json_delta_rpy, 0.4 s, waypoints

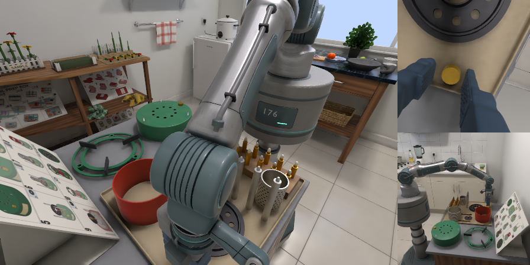R 773 -50 45, 0 0 -100, 27 96 0, 40. Base. Camera 917 19 454, -75 -35 -56, -43 90 2

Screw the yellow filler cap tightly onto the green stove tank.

{"arm": {"position": {"x": 0.8, "y": -2.3, "z": -23.1}}, "base": {"forward": 0.3, "left": 0.6, "turn_left": 0.0}}
